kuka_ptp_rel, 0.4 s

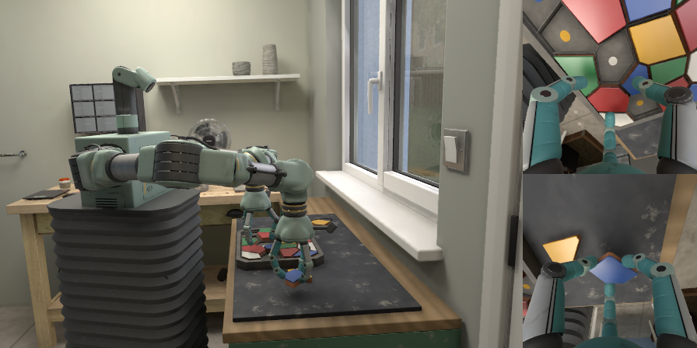R joints 98 33 -109 83 -108 91 -47, 570 -208 64, 0 0 -100, -37 -93 0, 43, tips 0 -29 146, 25 14 146, -27 15 146. L joints 82 19 -82 111 -137 120 67, 421 29 72, 0 0 -100, 96 29 0, 73, tips 0 45 146, 39 -22 146, -39 -22 147. Torso joints 332. Base. Camera 677 -1081 456, -20 97 -16, 98 20 -4

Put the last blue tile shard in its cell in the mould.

R: PTP_REL {A1 -0.26, A2 -5.38, A3 2.95, A4 9.01, A5 -2.50, A6 1.13, A7 21.49}
R: GRIP(28.6)
L: PTP_REL {A1 0.30, A2 11.90, A3 0.24, A4 1.47, A5 1.89, A6 -1.97, A7 -5.01}
L: GRIP(73.7)
